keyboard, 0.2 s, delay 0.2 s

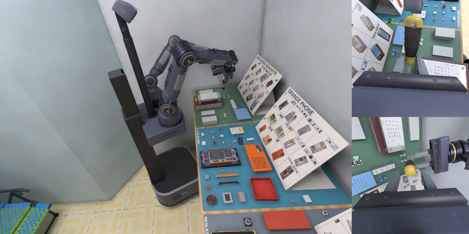R 242 509 1098, 3 75 66, 3 -66 75, 52. L 244 582 1169, 13 70 -70, -99 11 -7, 25. Base. Camera 766, -11 57 81, 98 19 0

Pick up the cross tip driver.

R> d1 f18 w17 i1 L> x25
